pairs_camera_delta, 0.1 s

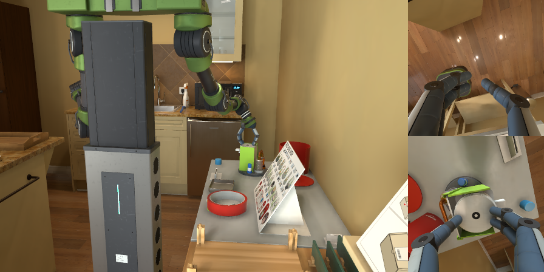R 251 37 1960, -1 97 22, -90 -10 41, 49, tips 0 -34 146, 12 32 146, -12 32 146. L -622 -44 1899, -1 97 23, 49 -19 85, 18, tips 0 18 146, 12 -16 146, -12 -17 146. Base. Camera 656, 1 -97 -23

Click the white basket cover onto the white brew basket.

R: position x=+0 y=+10 z=+3 grip=+1 thumb thumb_x=+0 thumb_y=-1 thumb_z=+0 index index_x=+0 index_y=+0 index_z=+0 middle middle_x=+0 middle_y=+0 middle_z=+0 | L: position x=+0 y=+0 z=+0 rotation rx=+0.0 ry=+0.0 rz=+0.0 grip=+1 thumb thumb_x=+0 thumb_y=+0 thumb_z=+0 index index_x=+0 index_y=+0 index_z=+0 middle middle_x=+0 middle_y=+0 middle_z=+0 | base forward=+0 left=+0 turn_left=+0.0
